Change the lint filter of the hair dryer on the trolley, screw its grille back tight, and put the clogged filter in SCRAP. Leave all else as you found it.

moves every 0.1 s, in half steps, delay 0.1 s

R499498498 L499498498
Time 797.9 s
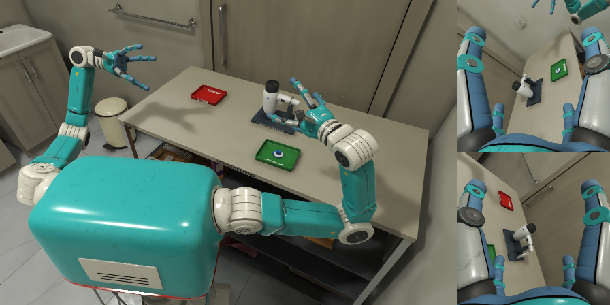C544 R543609406455506589588487545126t500427623i572500623m500572623r428500623e584675359 L430610463596507473473501404126t500573623i573500623m500427623r427500623e358669449

R501492497 L499492498
R501480497e498484508 L500480496e489478497
R500466496e496470514 L500464496e483458494
R498454497e497458511 L498452497e483448494
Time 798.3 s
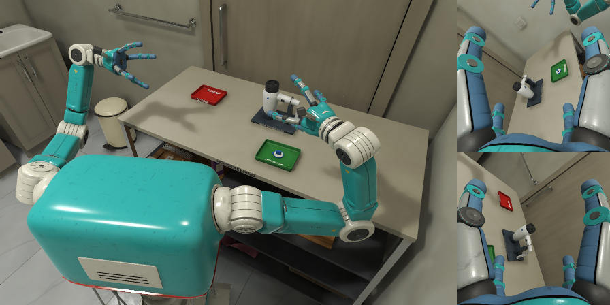C544 R543606406455506589588487545126t500427623i572500623m500572623r428500623e585673360 L430607462596507473473501404126t500573623i573500623m500427623r427500623e357667449

R499446498e501450509 L499446498e488442495
R499446498e500450507 L500446500e491444496
R499452498e498456504 L501452497e492450495
R501454497e498458504 L501454497e494452494
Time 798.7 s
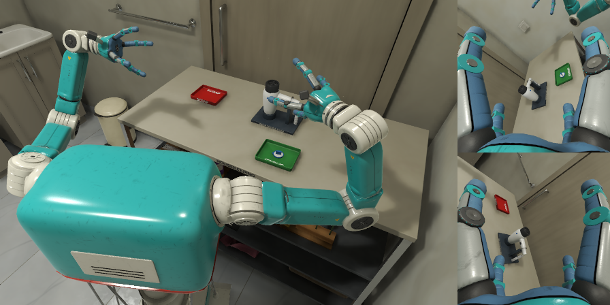C544 R543595406455506589588487545126t500427623i572500623m500572623r428500623e584662362 L430596462596507473473501404126t500573623i573500623m500427623r427500623e354655448

R502456499e498460504 L500456500e495454496
R500458500e498462504 L498458501e495456496
R500458500e498464504 L498460501e492458495
R499466498e496470505 L500466500e491464493
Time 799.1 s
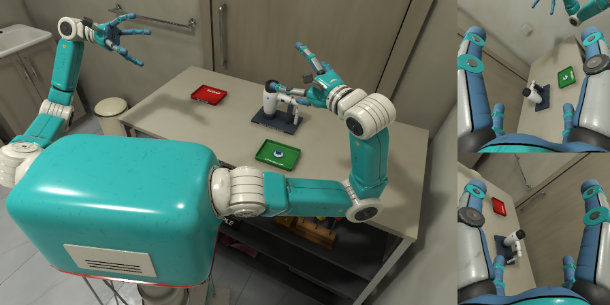C544 R543586406455506589588487545126t500427623i572500623m500572623r428500623e584653363 L430587462596507473473501404126t500573623i573500623m500427623r427500623e353644447

R499480498e494484506 L502482499e492478495
hold
hold
L499496498
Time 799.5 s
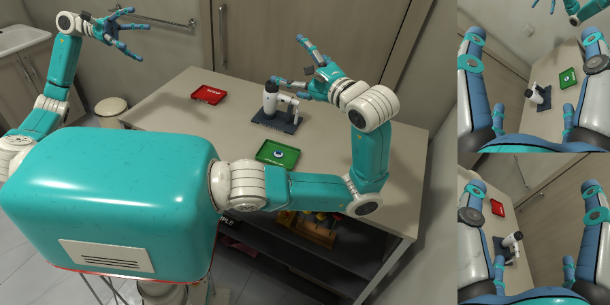C544 R543582406455506589588487545126t500427623i572500623m500572623r428500623e583649364 L430584463596507473473501404126t500573623i573500623m500427623r427500623e351639446

hold
R499496498
B500500498
B501500493
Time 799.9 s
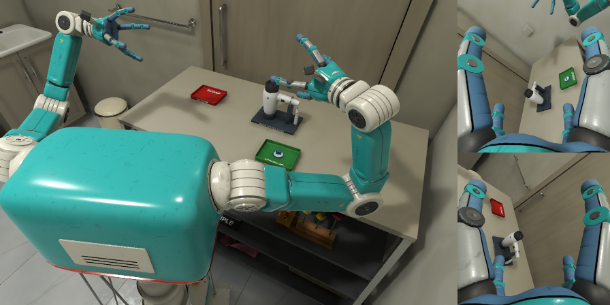C544 R543582406455506589588487545126t500427623i572500623m500572623r428500623e583649364 L430584463596507473473500404126t500573623i573500623m500427623r427500623e351639446

B501500483
B501500473
L501496495 B502499465
R502498496 B503498459
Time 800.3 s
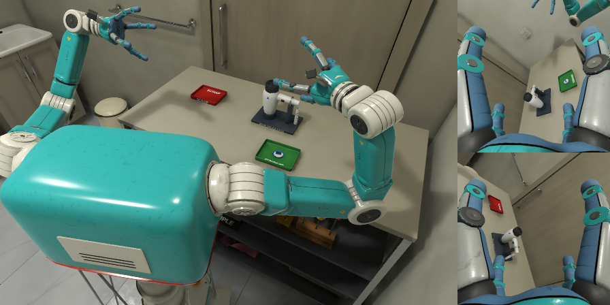C544 R545582400460506591591487540126t500427623i572500623m500572623r428500623e583649358 L436583463594507468468501405126t500573623i573500623m500427623r427500623e355639450

B504497452
R500498500 L503498501 B504496445
B504494441
B504492438
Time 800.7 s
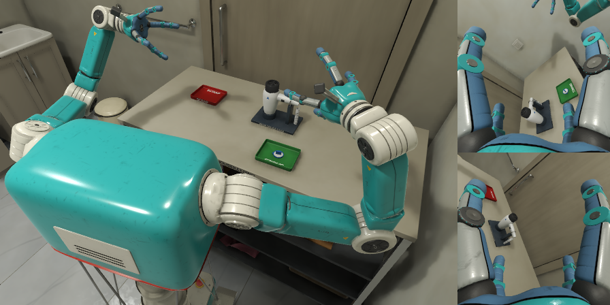C544 R551582385475506597596487526126t500427623i572500623m500572623r428500623e581649339 L452584464588507453453501412126t500573623i573500623m500427623r427500623e369639463

R502498499 B505490434
B505488431
L502498499 B505486431
B504484431
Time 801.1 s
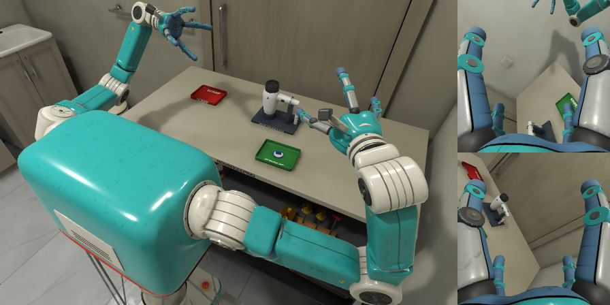C544 R554582362497506600599487504126t500427623i572500623m500572623r428500623e574649311 L476584462576507435435501424126t500573623i573500623m500427623r427500623e394639479

B504481429
B504479427
B505476427
B506474431
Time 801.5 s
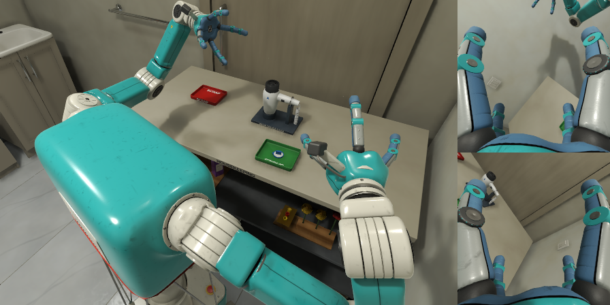C544 R552582338521506598597487480126t500427623i572500623m500572623r428500623e559649283 L500584453558507419418501442126t500573623i573500623m500427623r427500623e424639489

B508471435
R502498499 B509469440
B509467446
B509465456
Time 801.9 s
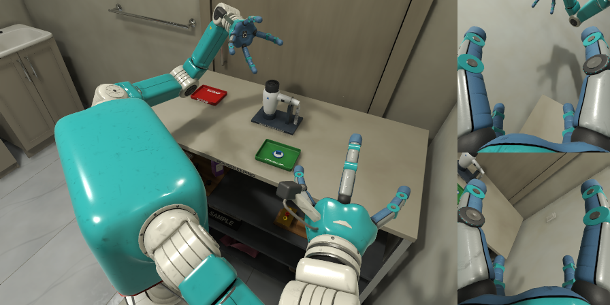C544 R544582314544506589589487457126t500427623i572500623m500572623r428500623e537649260 L521584439536507407407501464126t500573623i573500623m500427623r427500623e457639492

B509464463
R501498502 B508462469
B507461476
B506459484
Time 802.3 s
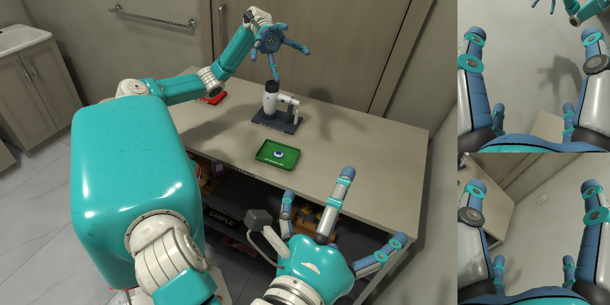C544 R536582300559506581581487442126t500427623i572500623m500572623r428500623e519649247 L535584426520507402402501480126t500573623i573500623m500427623r427500623e481639490

B505458492
L498498501 B504457497
B502457501
hold
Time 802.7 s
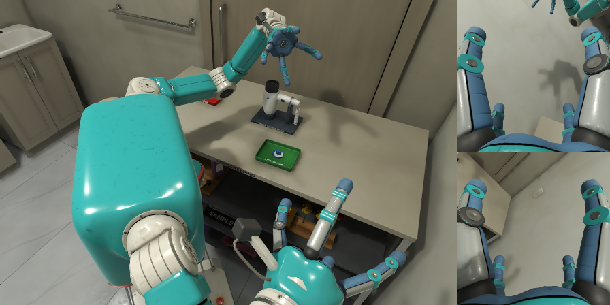C544 R534582297563506577578487438126t500427623i572500623m500572623r428500623e512649243 L540584423515507401401500485126t500573623i573500623m500427623r427500623e492639488

hold
hold
hold
hold
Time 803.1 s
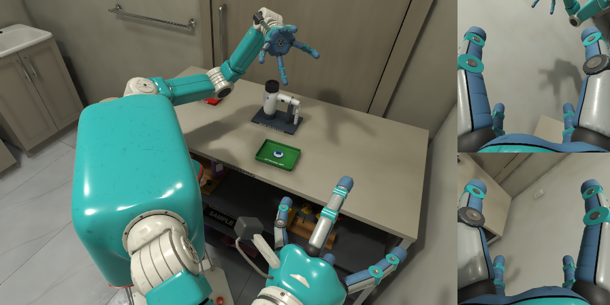C544 R535582297562506578578487439126t500427623i572500623m500572623r428500623e513649244 L539584424516507402401501484126t500573623i573500623m500427623r427500623e490639489

hold
hold
hold
hold
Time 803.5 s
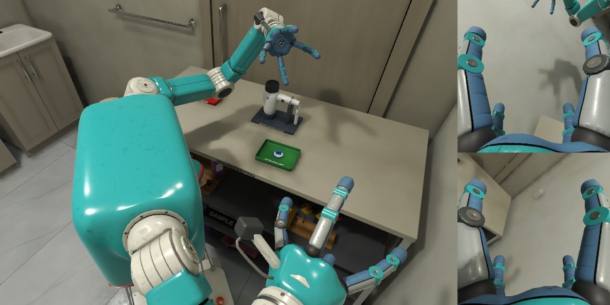C544 R535582297562506578578487439126t500427623i572500623m500572623r428500623e513649244 L539584424516507402401500484126t500573623i573500623m500427623r427500623e490639488

L496496500
L498504501504500500500t500495500i495500500m500505500r505500500 B500500500
L501528506518496499500
L501554513531492498500t500495500i495500500m500505500r505500500
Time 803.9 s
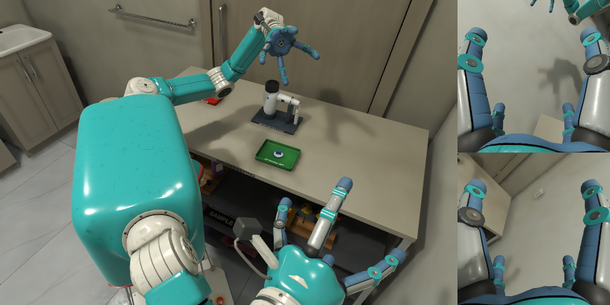C544 R535582297562506578578487439126t500427623i572500623m500572623r428500623e513649244 L539585424516510402401501484126t500570623i570500623m500430623r430500623e490639489

L503576528546488499500t500496500i496500500m500504500r504500500
L507588540556486497500t500497500i497500500m500503500r503500500
L510590552561486497500t500497501i494500501m500506501r506500501
L512584563561486497500t500502500i500500499m500500499r500500499
